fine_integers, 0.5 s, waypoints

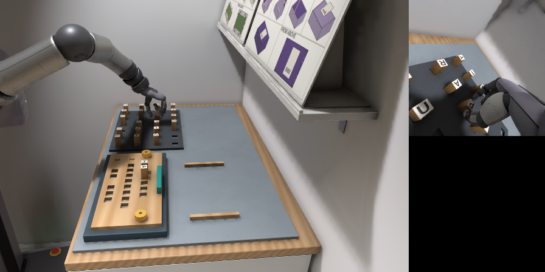R 546 39 60, -1 0 -100, 100 -7 -1, 16, tips 13 19 104, 13 60 105, 6 36 62, -8 33 55. Base. Camera 389 -1061 552, 26 84 -47, 96 -28 3
54570,3891,5955,-22912,-21462,88,1619,1257,1928,10399,1296,5976,10538,560,3638,6206,-800,3350,5536,0,0,0

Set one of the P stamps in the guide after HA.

54551,3877,5021,-22884,-21515,91,1476,1264,2121,10450,1293,5717,10536,520,3688,6205,-803,3359,5486,30,-39,-1
